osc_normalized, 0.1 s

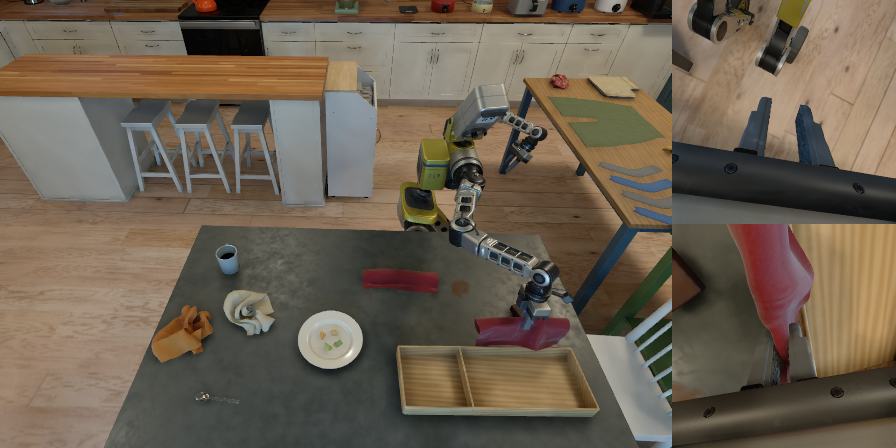R 153 -753 128, 1 -15 -99, 5 -99 15, 10. L 335 184 82, -49 -10 -87, -26 96 4, 26. Base. Camera -387 -1493 1210, -6 73 -68, 100 7 -1

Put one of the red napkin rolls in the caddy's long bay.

[-0.013, -0.027, -0.010, 0.000, 0.000, 0.000, 0.86, 0.000, 0.000, 0.000, 0.000, 0.000, 0.000, 0.53, 0.000, 0.000, 0.000]
